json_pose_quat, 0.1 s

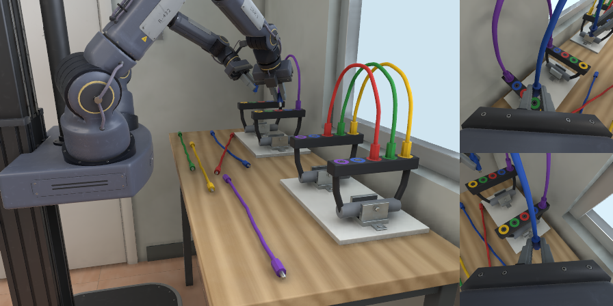R 583 88 211, 41 44 -80, 83 -55 13, 15. L 582 372 210, 51 -54 -67, -77 -64 -7, 15. Base. Camera 185 -989 376, 20 93 -30, 98 -22 -1
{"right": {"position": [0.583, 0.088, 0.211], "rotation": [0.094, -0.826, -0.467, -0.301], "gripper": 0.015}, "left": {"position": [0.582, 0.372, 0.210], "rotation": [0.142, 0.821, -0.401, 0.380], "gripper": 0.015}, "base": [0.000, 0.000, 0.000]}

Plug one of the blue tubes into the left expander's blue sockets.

{"right": {"position": [0.610, 0.128, 0.212], "rotation": [0.127, -0.822, -0.425, -0.357], "gripper": 0.000}, "left": {"position": [0.609, 0.389, 0.211], "rotation": [0.159, 0.815, -0.374, 0.412], "gripper": 0.000}}
